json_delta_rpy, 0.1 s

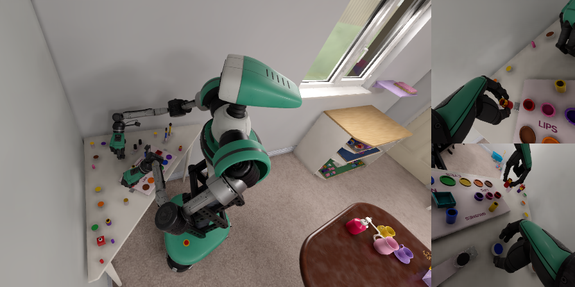R 502 -247 35, -1 -1 -100, 1 100 -1, 40, tips 15 19 124, 24 74 125, 6 74 125, -10 40 66, -21 39 60. L 419 -13 78, 2 1 -100, -98 -20 -2, 16, tips 14 -31 124, 24 -62 126, 6 -62 125, -10 -41 61, -21 -40 55. Base. Camera 292 571 1019, -28 -66 -70, -96 16 23

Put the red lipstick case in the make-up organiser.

{"left": {"position": {"x": -0.5, "y": -9.2, "z": -6.4}, "rotation": {"roll": -0.4, "pitch": 0.1, "yaw": -0.6}, "grip": 0.01}}
